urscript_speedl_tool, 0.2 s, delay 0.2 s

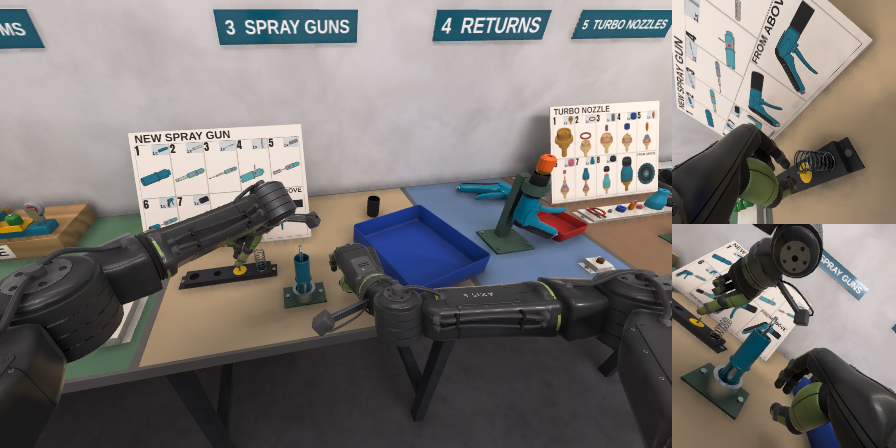R 9 444 438, -17 83 53, -27 -56 78, 18, tips 15 30 124, 23 63 125, 7 63 125, -10 40 66, -22 39 60. L -221 447 495, -41 89 -19, 43 1 -90, 5, tips 15 -32 125, 15 -61 126, 6 -44 74, -10 -40 66, -22 -39 60. Base. Head -11 35. Camera 1282, 0 58 81, 100 0 0

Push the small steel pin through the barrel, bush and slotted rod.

speedl(in_tool([0.000, 0.000, 0.000, 0.00, 0.00, 0.00]), a=5) # right
rq_move(206) # right
set_thumb([0.000, 0.000, 0.000]) # right
set_index([0.000, 0.000, 0.000]) # right
set_middle([0.000, 0.000, 0.000]) # right
set_ring([0.000, 0.000, 0.000]) # right
set_little([0.000, 0.000, 0.000]) # right
speedl(in_tool([0.018, 0.000, 0.033, 0.00, 0.00, 0.00]), a=5) # left
rq_move(241) # left
set_thumb([0.000, 0.000, 0.000]) # left
set_index([0.000, 0.000, 0.000]) # left
set_middle([0.000, 0.000, 0.000]) # left
set_ring([0.000, 0.000, 0.000]) # left
set_little([0.000, 0.000, 0.000]) # left
set_base([0.000, 0.000, 0.00])
set_head([0.00, 0.00])
